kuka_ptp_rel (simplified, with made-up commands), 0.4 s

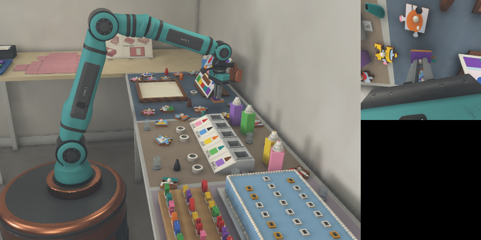R joints 19 13 96 0 71 -16, 735 -234 68, 0 0 -100, 6 100 0, 12. Base. Camera -400 -1533 710, 52 74 -41, 82 -57 2

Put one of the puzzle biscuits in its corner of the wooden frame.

PTP_REL {A1 -0.78, A2 -2.93, A3 -5.67, A4 0.05, A5 8.62, A6 1.67}
GRIP(9.4)
